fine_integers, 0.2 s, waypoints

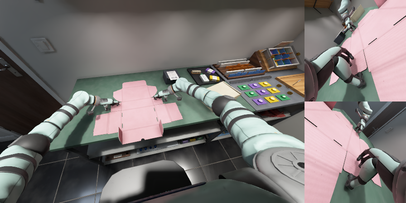R 571 -173 4, 5 20 -98, 24 95 21, 31, tips 13 9 91, 13 69 91, 5 37 62. L 568 158 4, 6 -20 -98, -26 94 -21, 31, tips 13 -9 91, 13 -69 92, 5 -36 63. Base. Head -11 47. Camera 102 -16 590, 62 -13 -77, -20 -98 1
57139,-17342,445,3867,30799,3220,3115,1291,924,9084,1305,6943,9093,526,3657,6244,56809,15849,425,-4215,30665,-3231,3087,1282,-926,9095,1321,-6911,9166,513,-3635,6270,0,0,0,-1994,8214

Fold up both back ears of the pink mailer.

57147,-16842,434,4001,30760,3210,3073,1284,913,9080,1309,6882,9100,503,3674,6157,56738,15342,345,-4000,30711,-3243,3064,1274,-1002,9094,1323,-6927,9170,508,-3664,6195,15,58,-3,-1927,8064
